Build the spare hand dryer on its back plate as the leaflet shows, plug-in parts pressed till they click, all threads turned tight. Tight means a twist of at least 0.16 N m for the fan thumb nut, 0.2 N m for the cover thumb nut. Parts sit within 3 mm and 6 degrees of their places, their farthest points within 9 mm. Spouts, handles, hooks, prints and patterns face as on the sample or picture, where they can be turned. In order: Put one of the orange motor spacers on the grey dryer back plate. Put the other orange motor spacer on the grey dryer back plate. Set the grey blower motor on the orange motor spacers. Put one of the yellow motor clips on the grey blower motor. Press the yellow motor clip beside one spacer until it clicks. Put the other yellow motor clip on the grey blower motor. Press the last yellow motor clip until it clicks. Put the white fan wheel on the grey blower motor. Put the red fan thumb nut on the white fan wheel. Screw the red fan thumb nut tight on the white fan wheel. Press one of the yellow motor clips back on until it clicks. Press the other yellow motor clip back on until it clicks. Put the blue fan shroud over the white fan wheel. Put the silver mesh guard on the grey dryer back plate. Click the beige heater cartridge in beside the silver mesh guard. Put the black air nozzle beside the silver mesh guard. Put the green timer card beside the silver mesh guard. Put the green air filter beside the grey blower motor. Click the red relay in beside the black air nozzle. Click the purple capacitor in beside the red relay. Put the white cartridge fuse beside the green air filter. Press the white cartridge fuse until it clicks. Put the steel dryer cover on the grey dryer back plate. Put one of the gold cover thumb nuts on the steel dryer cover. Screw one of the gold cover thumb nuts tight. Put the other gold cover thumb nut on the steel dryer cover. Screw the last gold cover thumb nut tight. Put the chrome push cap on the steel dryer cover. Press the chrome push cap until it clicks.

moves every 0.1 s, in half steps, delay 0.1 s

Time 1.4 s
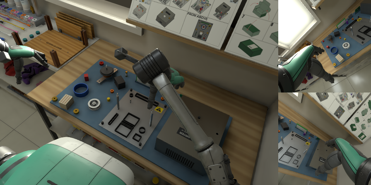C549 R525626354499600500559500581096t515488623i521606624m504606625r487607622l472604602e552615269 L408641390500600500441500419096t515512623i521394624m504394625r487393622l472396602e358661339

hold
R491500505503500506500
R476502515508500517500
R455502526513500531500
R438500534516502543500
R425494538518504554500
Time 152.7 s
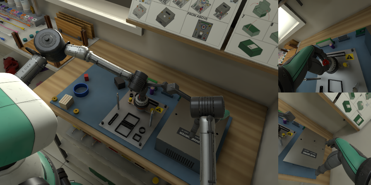C549 R559642337500600500566500575096t515488623i521606624m504606625r487607622l472604602e528621240 L513681399500600501480501402016t517469624i524439625m506438625r491460558l479460553e430616398

L496504501500602500500
L496504501499602499500e423516538
L496506501497600500500t498480493r500498499l500499499
L497504503499598499500
L497504503499596499500
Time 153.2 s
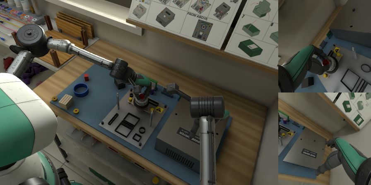C549 R559642337500600500566500575096t515488623i521606624m504606625r487607622l472604602e528621240 L513681399499600500408499462016t516469624i523439625m506437625r490458556l478458551e408620410

L497504503499594499500
L497504503500592500500
L498502504500594500500
L498502504499598499500
L498502504497600500500
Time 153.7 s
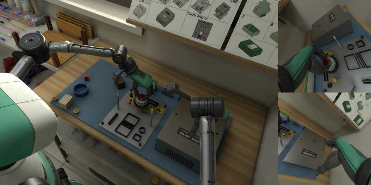C549 R559642337500600500566500575096t515488623i521606624m504606625r487607622l472604602e528621240 L513681399499600501410499543016t516469624i523439625m506437626r490458556l478458551e409632412

L499502501497600500500t498481494m500512495
L500502500499602499500
L500502500499602499500
L500502500500596500500t498480493i499508498e608502442
L500502500500582500500
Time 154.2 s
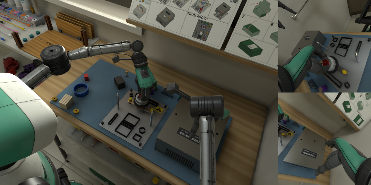C549 R559642338500600500566500575096t515488623i521606624m504606625r487607622l472604602e528621240 L513681400500600500476500597016t515470625i523439625m507437625r490458556l478458551e431639403

L501502499500560500500
L501502499499530501500
L500502500501510501500
hold
hold
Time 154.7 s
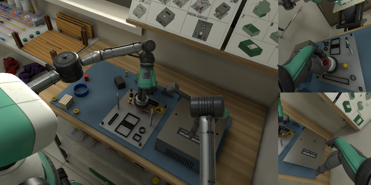C549 R559642337500600500566500575096t515488623i521606624m504606625r487607622l472604602e528621240 L513681400500600500503500600016t514470624i524440625m507437625r490458556l478458551e441638396

Lt499487496i499504498m499507497
Lt500498500i500501500m500501500
Lt500501500i500499500m500499500
Lt500501500i500498500m500499500
Lt500502500i500498500m500498500
L500500500t500502500i500497500m500498500
Lt500507500i500491500m500493500r500501502l500501502
Lt500505500i500493500r500501504l500501503
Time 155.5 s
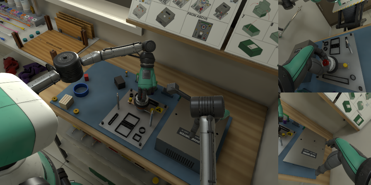C549 R559642337500600500566500575096t515488623i521606624m504606625r487607622l472604602e528621240 L513681400500600500503500600023t514473625i524436625m507434626r490458556l478458551e441638396

Lm499496500r500503505l501502506
Lr500501506l500501504
Lt501500500
Lr500499503l500500502
Lr500500502
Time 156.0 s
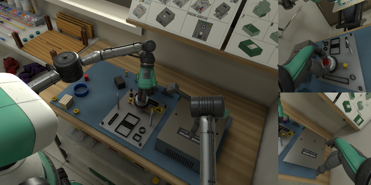C549 R559642337500600500566500575096t515488623i521606624m504606625r487607622l472604602e528621240 L513681400500600500503500600033t514478625i524430625m506429626r490460563l478460556e441638396

L500496500r500500502
L500494500500490500500l500500502e487490510
L500494500500466500500r500500501
L497498500500436500500
L496500501500410500500l501501501
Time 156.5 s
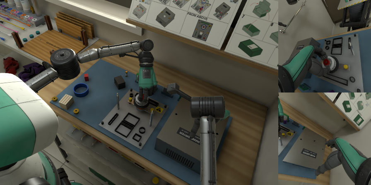C549 R559642337500600500566500575096t515488623i521606624m504606625r487607622l472604602e528621240 L513680400499600501487499599033t515478625i524430625m506429626r490460566l478460559e437637399

L496500501500392500500e384488561
L499498499499386499500
L499496496499388499500
L499498496500398497500e430452514
L500500497500406497500
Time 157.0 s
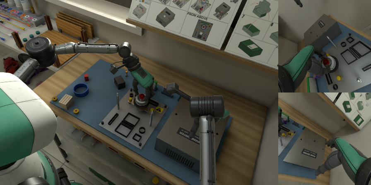C549 R559642337500600500566500575096t515488623i521606624m504606625r487607622l472604602e528620240 L513680400499600501408499540033t515478625i524430625m506429626r490460566l479461560e409630412

L499500499500410500500
L499500499500412500500e493446487
L500498497501410499500e510454485
L500500497500402500500e530484488
L501498499500394500500
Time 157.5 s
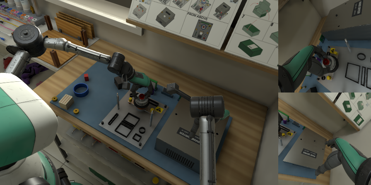C549 R559642337500600500566500575096t515488623i521606624m504606625r487607622l472604602e528621240 L512680399500600500408500460033t515478625i524430625m506429626r490460566l479461560e408619410

L503500500501388501500
L504498499503386500500e589476457
L503498497501384501500
L501498499501384501500e593494444
L500502497500386503500e592500437
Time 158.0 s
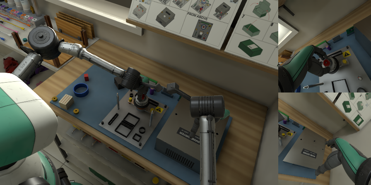C549 R559642337500600500566500575096t515488623i521606624m504606625r487607622l472604602e528620240 L513680399501600500485500401033t515478625i524430625m506429626r490460566l479461560e429616399

L500500497500390503500
L500500497500406503500
L500502497500428503500
L500500497500460500500
L499500499500486500500
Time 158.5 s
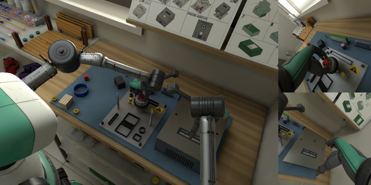C549 R559642337500600500566500575096t515488623i521606624m504606625r487607622l472604602e528620240 L513681399500600500555501416033t515478625i524430625m506429626r490460566l479461560e444621388

hold
L499500499t500495500i500503500m500504500
Lt500493500i500505500m500506500
hold
Lt500494499i500505500m500506499
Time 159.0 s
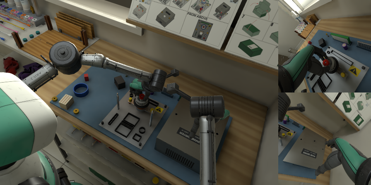C549 R559642337500600500566500575096t515488623i521606624m504606625r487607622l472604602e528620240 L513681399500600501555501417023t515472625i524434625m506434626r490460566l479461560e444621388

Lt500497499i500505500m500506499
Lt500500499i500505500m500506500
Lt500499500i500501500m500501500
Lt501490498i499503499m500503498r500500499l500499499
Lt501482495i499505498m500506496r500500497l500500497
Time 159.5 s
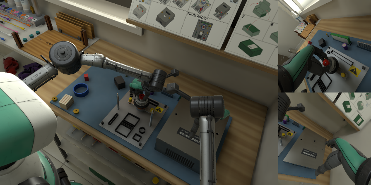C549 R559642338500600500566500575096t515488623i521606624m504606625r487607622l472604602e528620240 L513681399500600500555501416019t515472625i524437626m506437626r490460566l479461560e444621388

Lt502478493i498508497m500509496l501500497
Lt501483495i499507498m500508497r500500497l501500497
L499502501t500487496r500500497l501499497
L499504501500504500500e499492499
L497504500500524500500r500500497l500500498
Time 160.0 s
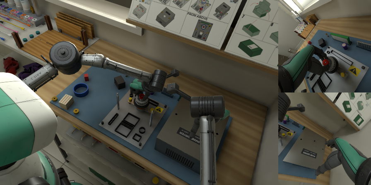C549 R559642337500600500566500575096t515488623i521606624m504606625r487607622l472604602e528620240 L513681399500600501554501416017t516470624i524438625m506437625r490460561l479460555e444620388

L499504499500548500500t501484495r500500497l500500498
L499504501499570501500t501482495i499508498m499509497l500500498
L497504500499586501500t501480493i498509497m499510496r500499498l500499498
L497504500500594500500e431480546
L497504500499594499500r499499499l500499499
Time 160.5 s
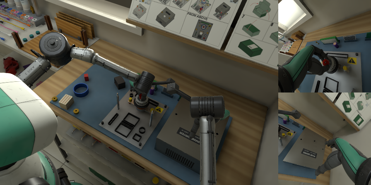C549 R559642337500600500566500575096t515488623i521606624m504606625r487607622l472604602e528621240 L513681399500600501495501400016t516470624i523438625m506438625r491459558l479460552e432616397

L496504501497594500500r499499499l500499499
L496504501499594501500e422506543
L496504501500596500500
L496504501500596500500t500481494i499509497r500499499
L496504501499594499500e437526529
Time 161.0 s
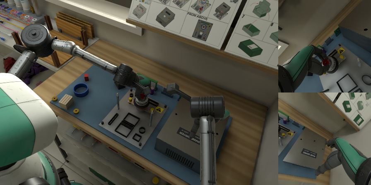C549 R559642337500600500566500575096t515488623i521606624m504606625r487607622l472604602e528621240 L513681399499600501422500437016t516469624i523438625m506438625r490458557l478459551e413618408

L497504503497594500500
L497504503499592499500
L497502503499590499500
L497502503500590500500
L500502503499592499500
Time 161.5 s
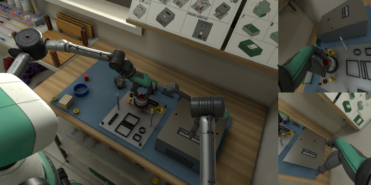C549 R559642337500600500566500575096t515488623i521606624m504606625r487607622l472604602e528621240 L513681399499600501401499513016t516469624i524438625m506438625r490458556l478459551e406627412

L500502503499592499500t499481493r500499499e535542500
L499502501497594500500
L500500500500594500500
L500500500499594499500e581522472
L501500501499594499500
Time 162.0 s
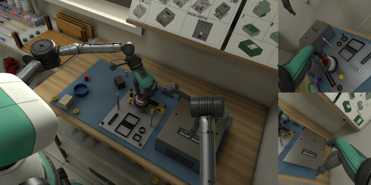C549 R559642338500600500566500575096t515488623i521606624m504606625r487607622l472604602e528621240 L513681400500600501442499582016t516469624i524438625m506437625r490457556l478459551e420636409

L501500501500594500500
L501500499500582500500
L501500499501564501500
L501500499501538501500
hold
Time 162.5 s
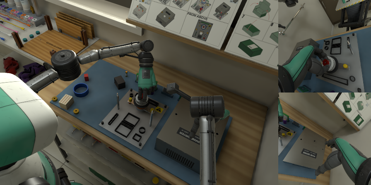C549 R559642337500600500566500575096t515488623i521606624m504606625r487607622l472604602e528621240 L513681400500600500502500600016t516470624i524438625m506437625r490457556l478459551e440638396

hold
Lt499481494
L500500500t498487497i499506499m500506498
Lt499495499i500502499m500502499
Lt501500500i500499500m500499500
Lt501501500m500499500
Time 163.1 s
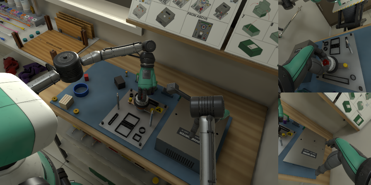C549 R559642337500600500566500575096t515488623i521606624m504606625r487607622l472604602e528621240 L513681400500600500503500600018t515471624i524438625m506437625r490457556l478459551e441638396

Lt500501500i500498500m500498500
Lt500502500i500498500m500498500
Lt500505500i500494500m500494500r500501501l500500501
Lt500506500i500494500r500502504l500500503
Lt500504500l500501503
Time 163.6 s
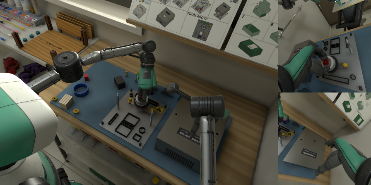C549 R559642337500600500566500575096t515488623i521606624m504606625r487607622l472604602e528621240 L513681400500600501503499600029t516476624i524432625m506431625r490458557l478459552e441638396

Lr500501507l501502506
Lr500501505l500501503
L499496499m501500500r500500504l500500503
L500494500500498500500r500500502l500500502
L499494501500478500500r500500502e473492523
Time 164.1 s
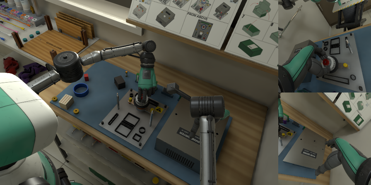C549 R559642337500600500566500575096t515488623i521606624m504606625r487607622l472604602e528621240 L513681400500600501503499600032t516477624i524430625m506430625r490459564l478460557e441638396

L497496500500452500500
L496498501500424500500l501500501
L497498500500406500500r500500501e394494562
L497498500499396499500l500501501
L497498497499394499500e399476538
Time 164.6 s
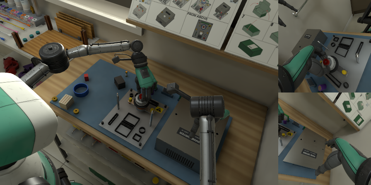C549 R559642338500600500566500575096t515488623i521606624m504606625r487607622l472604602e528621240 L513681400499600501448498585033t516477624i524429625m507430625r490460566l479460559e425636407

L497500497499398499500
L500500497501402499500
L500500497501406499500e459448500
L500498497500408500500
L499498499499408499500
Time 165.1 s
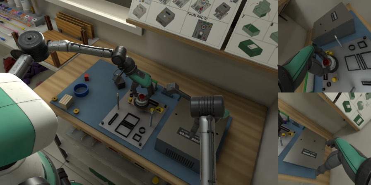C549 R559642337500600500566500575096t515488623i521606624m504606625r487607622l472604602e528621240 L512681399499600501400499505033t516477624i524429625m507430625r490460566l478461560e406624412

L500500500500404500500t499500500
L501500499501402499500
L501498499503398500500e555460470
L501498499501396501500
L503498500501394501500e582474455
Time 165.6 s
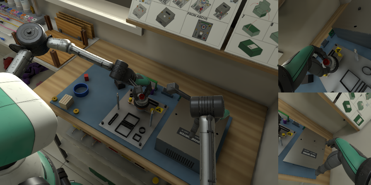C549 R559642338500600500566500575096t515488623i521606624m504606625r487607622l472604602e528620240 L513680399500600500432500426033t515477624i524429625m507430625r490460566l478461560e415614406

L501500499501394501500
L501500499501394501500e588496447
L501500499501394501500
L500498497501394501500
L500500497499400501500e576528447
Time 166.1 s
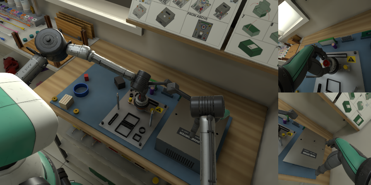C549 R559642337500600500566500575096t515488623i521606624m504606625r487607622l472604602e528621240 L513680400500600501520501402033t515477624i524429625m507430625r490460566l478461560e437615393

L502500496499416501500
L500500497499438501500
L499500499500466500500
hold
hold
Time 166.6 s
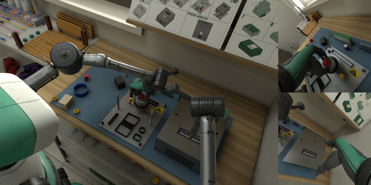C549 R559642337500600500566500575096t515488623i521606624m504606625r487607622l472604602e528621240 L513681399500600500563500422033t515477624i524429625m507430625r490460566l478461560e446620386

Lt500496500i500503500m500504500
Lt500495500i500504500m500505500
Lt500495500i500504500m500505500
Lt500495500i500504500m500505500
Lt500496500i500504500m500505500
